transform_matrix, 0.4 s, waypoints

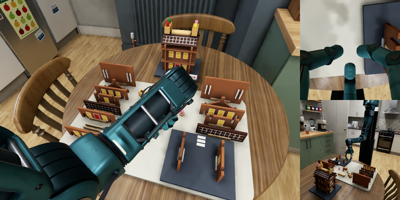R 410 -125 112, 0 -2 -100, -68 -74 1, 25, tips 0 -21 152, 18 10 152, -18 11 153. Base. Camera 100 -176 588, 66 15 -74, 17 -98 -5
matrix: 0.735 -0.678 -0.004 0.410 -0.678 -0.735 -0.017 -0.125 0.008 0.015 -1.000 0.112; gripper: 0.025; thumb: 0.000 -0.021 0.152; index: 0.018 0.010 0.152; middle: -0.018 0.011 0.153
base: 0.000 0.000 0.000

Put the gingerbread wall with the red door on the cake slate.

matrix: 0.802 -0.598 0.001 0.454 -0.598 -0.802 -0.003 0.024 0.003 0.002 -1.000 0.111; thumb: 0.000 -0.021 0.153; index: 0.018 0.011 0.152; middle: -0.018 0.010 0.153
